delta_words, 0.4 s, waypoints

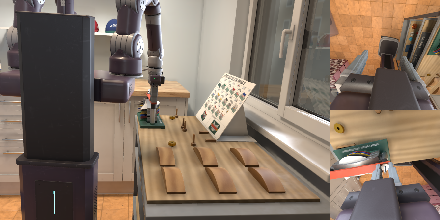R -37 300 1439, 1 100 0, 15 0 -99, 23. L -457 165 1488, 0 100 0, 100 0 -1, 94. Base. Camera 455, 1 24 97, 100 -6 0

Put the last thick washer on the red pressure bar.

R right 1 down 1 tipleft 1 open 15 L right 0 tipaway 0 B500500499
